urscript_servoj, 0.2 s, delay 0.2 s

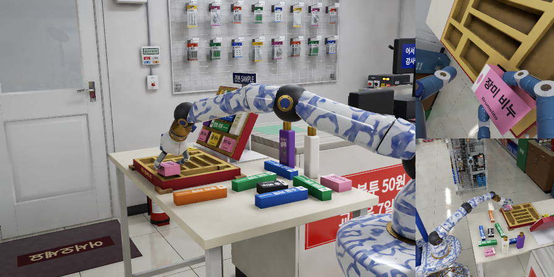R joints -28 65 8 40 -42 42 -127, 790 329 89, 71 1 -71, -71 1 -71, 68, tips 0 -52 147, 32 18 146, -33 17 147. Torso joints 439. Base. Camera -473 808 436, 87 -44 -20, -46 -89 -3
servoj([-0.4879, 1.1304, 0.1390, 0.6901, -0.7406, 0.7244, -2.2121])
rq_move(132)
set_thumb([0.000, -0.052, 0.147])
set_index([0.032, 0.018, 0.146])
set_middle([-0.033, 0.017, 0.147])
set_torso([0.439])
set_base([0.000, 0.000, 0.0000])

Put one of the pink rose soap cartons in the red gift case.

servoj([-0.4867, 1.1598, 0.1389, 0.6615, -0.7411, 0.7207, -2.2149])
rq_move(159)
set_index([0.016, 0.016, 0.142])
set_middle([-0.017, 0.014, 0.143])
set_base([0.000, 0.000, -0.0001])
